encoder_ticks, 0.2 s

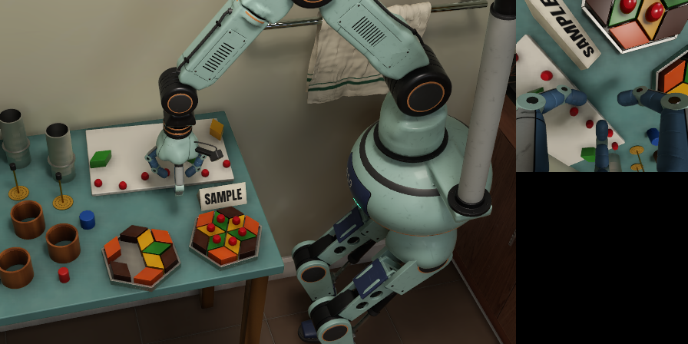R joints 2 30 104 1 36 -28, 473 -12 71, 1 0 -100, 90 44 1, 46, tips 0 -31 133, 26 16 133, -27 16 133. Torso joints 250. Base. Camera 638 1125 1248, -21 -68 -70, -97 22 8
2066,2395,3234,2057,2455,1729,46,0,-31,133,26,16,133,-27,16,133,250,0,0,2048

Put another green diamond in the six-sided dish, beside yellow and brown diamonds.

2131,2375,3277,2076,2433,1689,46,0,-31,133,26,16,133,-27,16,133,250,0,0,2048
